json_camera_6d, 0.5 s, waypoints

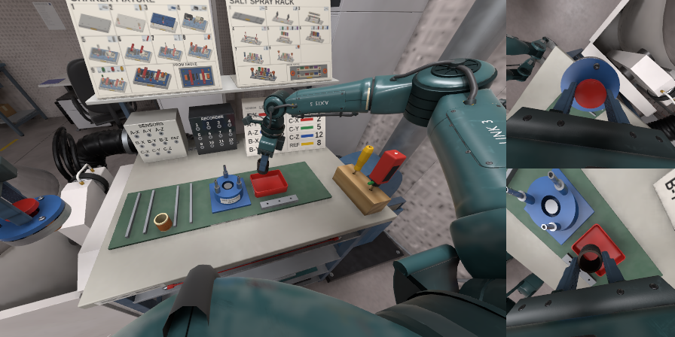R 39 -19 588, -13 72 69, 25 -64 72, 41. L -492 88 357, -2 74 67, -71 -48 52, 50. Base. Head -15 42. Camera 521, 0 -74 -67
{"right": {"position": [0.039, -0.019, 0.588], "rotation": [-0.959, -0.267, 0.100, 0.255, -0.645, 0.721], "gripper": 0.041}, "left": {"position": [-0.492, 0.088, 0.357], "rotation": [-0.708, 0.463, -0.533, -0.706, -0.481, 0.519], "gripper": 0.050}, "base": [0.000, 0.000, 0.000], "head": [-0.262, 0.732]}

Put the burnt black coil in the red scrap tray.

{"right": {"position": [0.063, 0.032, 0.643], "rotation": [-0.960, -0.266, 0.093, 0.249, -0.648, 0.720], "gripper": 0.031}, "left": {"position": [-0.492, 0.087, 0.356], "rotation": [-0.706, 0.464, -0.535, -0.708, -0.483, 0.515], "gripper": 0.040}, "base": [0.000, 0.000, 0.000], "head": [-0.262, 0.732]}
